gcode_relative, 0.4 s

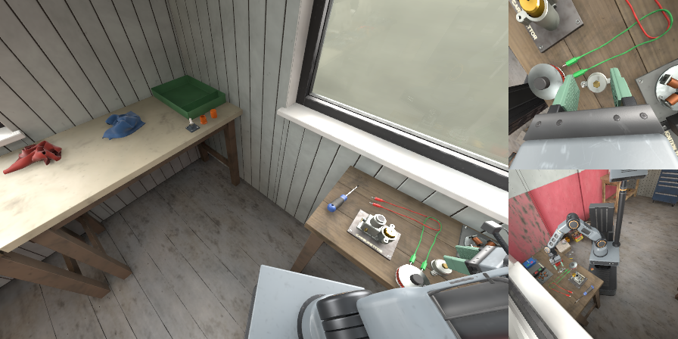R 305 -365 887, 43 35 -83, 64 -77 0, 52. Base. Head 12 49. Camera 16 183 1476, 64 14 -75, 21 -98 0

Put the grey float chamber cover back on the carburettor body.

G91 G1 X-0.2 Y-0.2 Z-1.9
